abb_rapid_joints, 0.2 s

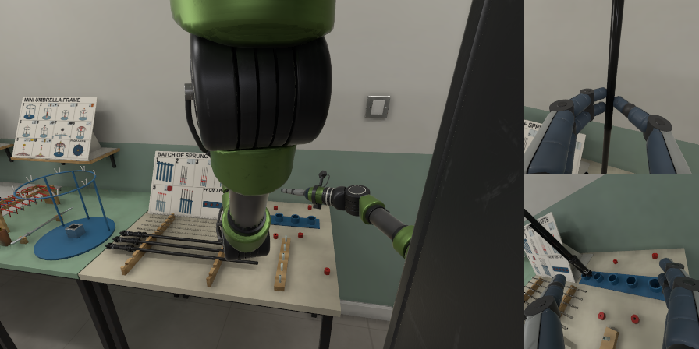R joints -28 24 66 81 -43 36, 693 206 908, 77 51 -39, 41 -86 -30, 126, tips 0 -75 146, 12 74 147, -12 74 147. L joints 24 26 109 60 -63 52, 745 395 1231, 97 23 0, 23 -97 0, 7, tips 0 10 145, 12 -14 147, -12 -14 147. Torso joints 598. Base. Camera -180 155 1364, 89 21 -40, 22 -97 -2
T_ROB_R: MoveAbsJ [-28.3,24.4,65.7,80.6,-43.2,35.6], vmax, fine, tool0;
T_ROB_R: g_MoveTo 126.1;
T_ROB_R: Set_thumb [0.0,-74.9,145.6];
T_ROB_R: Set_index [11.5,73.7,146.7];
T_ROB_R: Set_middle [-11.5,73.7,146.7];
T_ROB_L: MoveAbsJ [23.9,25.8,108.7,59.9,-62.8,51.8], vmax, fine, tool0;
T_ROB_L: g_MoveTo 6.8;
T_ROB_L: Set_thumb [0.0,10.1,145.1];
T_ROB_L: Set_index [11.5,-14.0,147.0];
T_ROB_L: Set_middle [-11.5,-13.7,147.3];
Set_torso [598.4];
Set_base [0.0,0.0,0.0];

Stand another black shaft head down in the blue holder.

T_ROB_R: MoveAbsJ [-28.3,24.4,65.7,80.6,-43.3,35.7], vmax, fine, tool0;
T_ROB_R: Set_thumb [0.0,-74.8,145.6];
T_ROB_R: Set_index [11.5,73.6,146.8];
T_ROB_R: Set_middle [-11.5,73.6,146.8];
T_ROB_L: MoveAbsJ [22.1,26.9,106.2,59.5,-61.5,50.9], vmax, fine, tool0;
T_ROB_L: g_MoveTo 0.0;
T_ROB_L: Set_thumb [0.0,3.1,142.4];
T_ROB_L: Set_index [11.5,-7.0,144.5];
T_ROB_L: Set_middle [-11.5,-7.9,145.3];
Set_base [0.0,-0.1,0.0];
